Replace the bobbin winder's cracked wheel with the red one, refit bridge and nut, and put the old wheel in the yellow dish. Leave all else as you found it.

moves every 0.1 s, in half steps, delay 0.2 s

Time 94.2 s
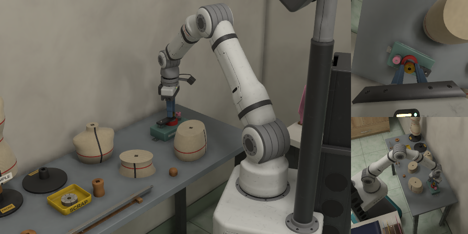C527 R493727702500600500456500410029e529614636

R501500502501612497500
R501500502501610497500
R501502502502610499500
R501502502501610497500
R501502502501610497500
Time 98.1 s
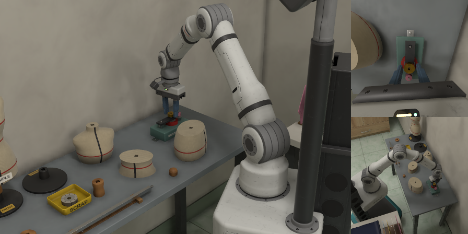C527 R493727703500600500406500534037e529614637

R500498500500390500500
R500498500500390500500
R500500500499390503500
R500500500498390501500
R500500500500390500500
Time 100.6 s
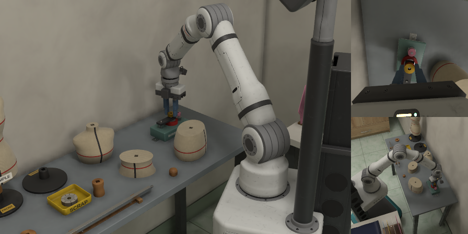C527 R493727703500600500585500447027e529614637

R500500500499604498500
R500500500499610498500
R500500500499612498500
R500500500499610498500
R500500500499610498500
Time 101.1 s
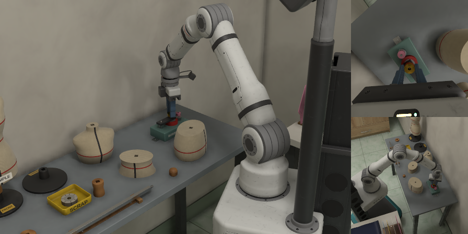C527 R493727702500600500500500400027e529614637

R501500502499612498500
R501500502499612498500
R501500502499610498500
R501500502499610498500
R501500502501610497500
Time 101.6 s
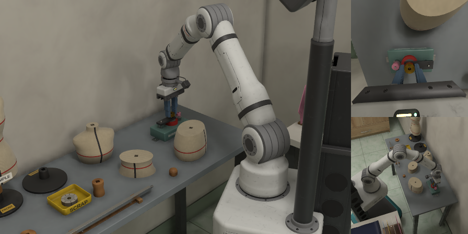C527 R493727702500600500419500441027e529614637

R501500502501610497500
R501500502502612499500
R501500502501612497500
R501500502501610497500
R501500502501610497500
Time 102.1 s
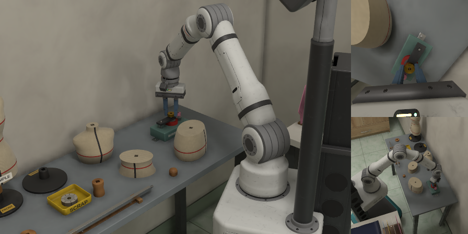C527 R493727702499600500409500541027e529614637

R501500502501610497500
R501500502501610497500
R501500502499610498500
R501500502499612498500
R501500502499612498500
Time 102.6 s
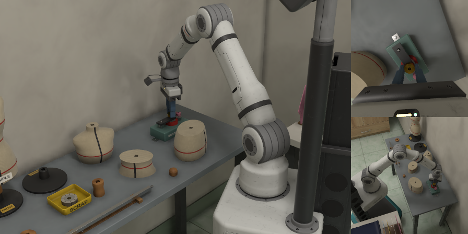C527 R493727702499600500489500599027e529614637

R501500502499610498500
R501500502499608498500
R501500502499574498500
hold
R501498502502506499500
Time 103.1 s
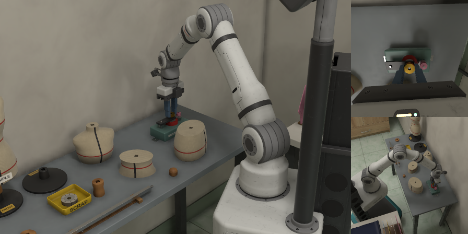C527 R493727703500600500573500568027e529614637

hold
hold
R501498502500498500510
hold
hold
hold
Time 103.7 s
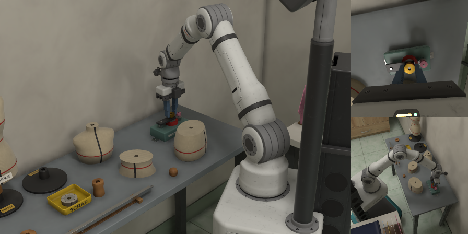C527 R493727703500600500575500566028e529614637

R499500498500496500500
R499500498500462500500
R502500499500418500500
R502500499500396500500
R500500500500390500500
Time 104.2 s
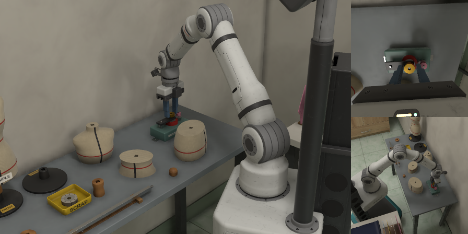C527 R493727703500600500552500586037e529614637

R500500500500390500500
R500500500498390501500
R500500500498390501500
R500500500499390503500
R500500500499388503500
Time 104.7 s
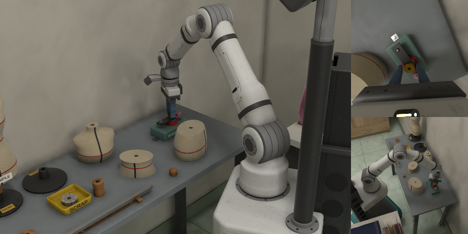C527 R493727703500600500453500588037e529614637

R500498500500388500500
R500500500500390500500
R500500500500390500500
R500500500498390501500
R500498500498390501500
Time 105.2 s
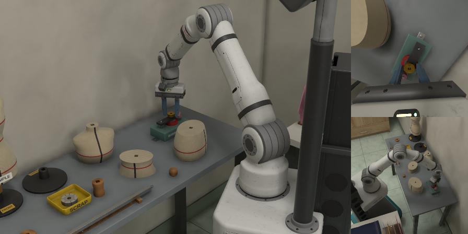C527 R493727703500600500400500503037e529614637

R500500500501390502500
R500500500501388502500
R500500500500388500500
R500500500498390501500
R502500499498390501500
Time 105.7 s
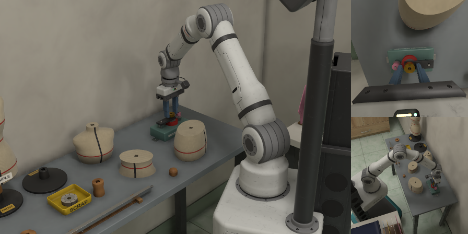C527 R493727703500600500448500415037e529614637

R502498499500390500500
R500498500501390502500
R500500500501390502500
R500500500500390500500
R500500500500392500500
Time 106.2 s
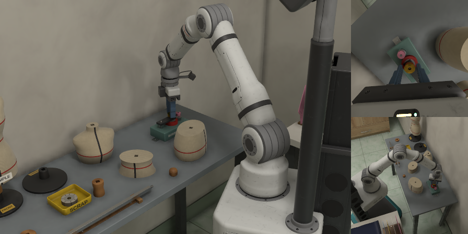C527 R493727703500600500556500417037e529614637

R500500500500426500500
R500500500500470500500
hold
hold
R500500500500502500463
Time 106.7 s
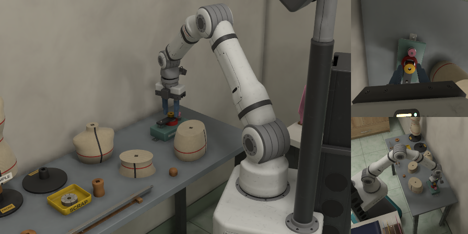C527 R493727703500600500586500449037e529614637

hold
hold
R500498500
R500498500500502500500
R500498500500538500500
R500498500500582500500
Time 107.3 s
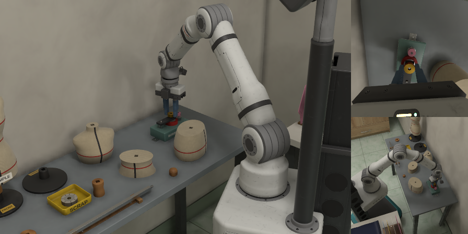C527 R493727703500600500585500448029e529614637

R500498500500604500500
R500498500500610500500
R500498500502610499500
R500498500501610497500
R500498500499610498500
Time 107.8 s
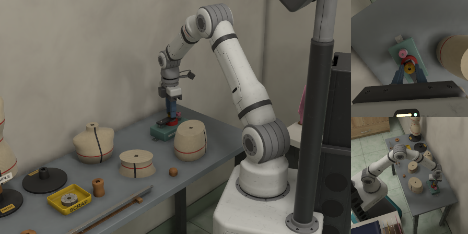C527 R493727702500600500520500402029e529614637

R501498502500612500500
R501498502502612499500
R501498502502610499500
R501498502502610499500
R501498502502612499500
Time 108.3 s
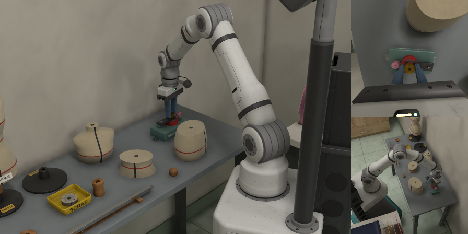C527 R493727702500600500426500433029e529614637

R501498502501612497500
R501498502501610497500
R501498502501610497500
R501498502501610497500
R501498502501610497500
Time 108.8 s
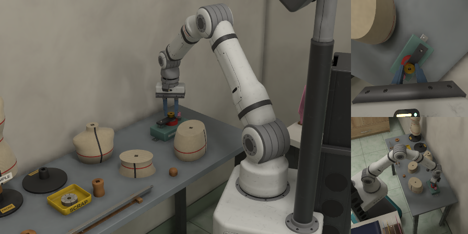C527 R493727702499600500409500540029e529614637

R501498502501610497500
R501498502499612498500
R501498502499612498500
R501498502499610498500
R501498502499610498500
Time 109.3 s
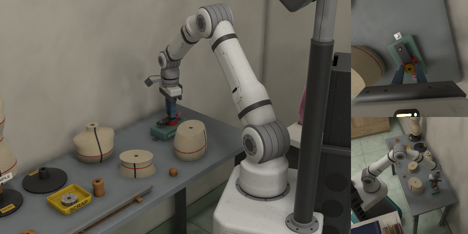C527 R493727702499600500479500598029e529614637

R501498502499610498500
R501498502499608498500
R501498502499574498500
R501498502500530500500
hold
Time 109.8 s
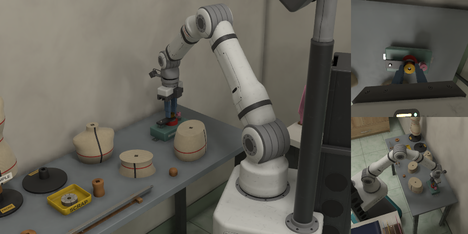C527 R493727703500600500571500571029e529614637

hold
R501498502502498499510
R501498502502498499508
hold
hold
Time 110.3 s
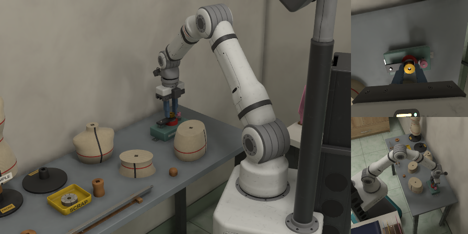C527 R493727703500600500575500566029e528614637

R501500497500500500500
hold
R500500500500482500500
R500500500500440500500
R500500500498404501500
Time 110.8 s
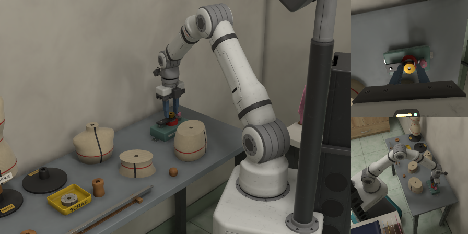C527 R493727703500600500574500567037e529614637

R500500500498392501500
R500500500501390502500
R500500500501388502500
R502498499498390501500
R500500500498390501500
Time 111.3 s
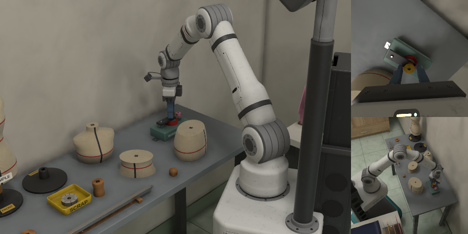C527 R493727703500600500492500600037e529614637

R500500500500390500500
R500500500500390500500
R500500500498388501500
R500500500499388503500
R500498500501390502500
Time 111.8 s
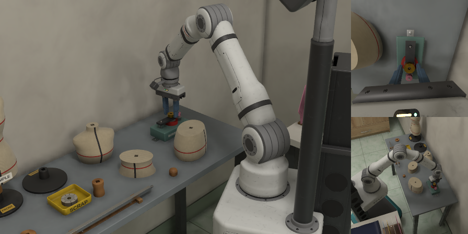C527 R493727703500600500410500543037e528614637

R500498500500390500500
R500500500500390500500
R500500500498390501500
R502500499498390501500
R500500500500390500500
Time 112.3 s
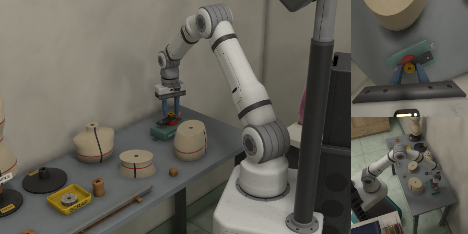C527 R493727703500600500417500444037e529614637

R500500500501388502500
R500498500501388502500
R500500500500390500500
R500500500500390500500
R500500500498390501500
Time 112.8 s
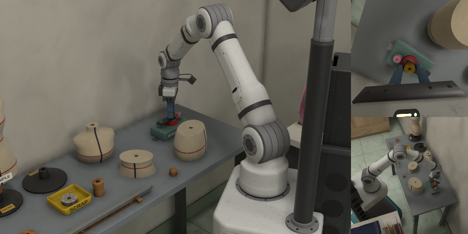C527 R493727703500600500517500402037e529614637

R502498499498390501500
R500500500501406502500
R500500500501448502500
hold
hold
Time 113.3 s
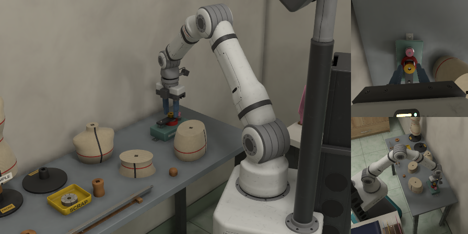C527 R493727703500600500585500448037e529614637

R500500500500502500463
hold
hold
hold
hold
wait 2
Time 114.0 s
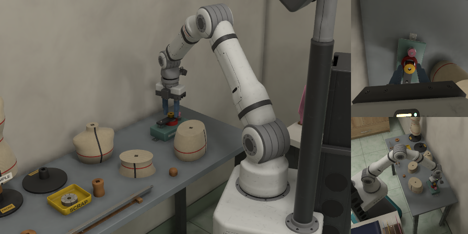C527 R493727703500600500585500448037e529614637

hold
R500498500500502500500
R500498500500536500500
R500498500501582497500
R500498500501606497500
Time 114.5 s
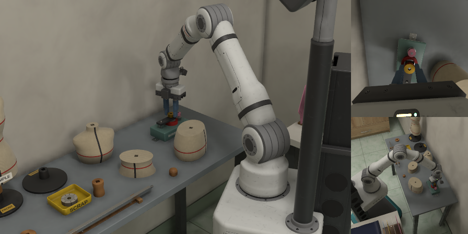C527 R493727703500600500583500445028e529614637

R500498500500610500500
R500498500500610500500
R498498501500610500500
R498498501500610500500
R498498501500612500500
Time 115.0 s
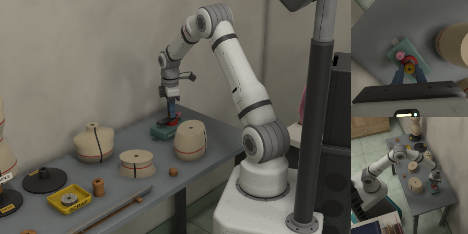C527 R493727702500600500490500401028e529614637

R499498503502612499500
R499498503502610499500
R499498503502610499500
R499500503500610500500
R501500502499610498500
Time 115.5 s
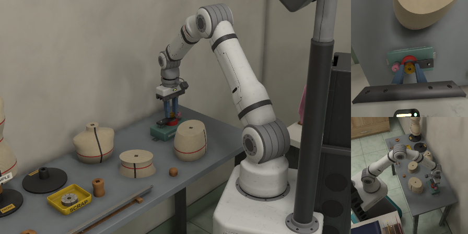C527 R493727702500600500409500459028e529614637

R501500502501612497500
R501500502501612497500
R501500502502610499500
R501500502502610499500
R501500502500610500500
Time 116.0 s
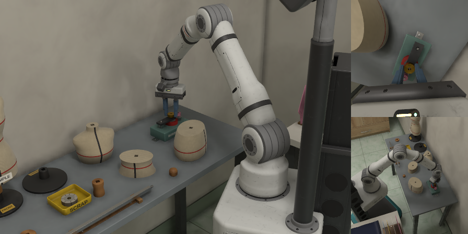C527 R493727702500600500413500550028e529614637

R501500502500612500500
R501500502501612497500
R501500502501610497500
R501500502500610500500
R501500502500610500500
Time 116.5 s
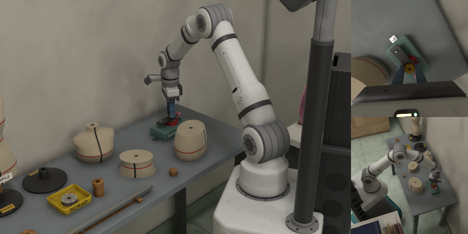C527 R493727702500600500499500600028e528614637

R501500502502608499500
R501500502502574499500
R500500500500530500500
hold
hold
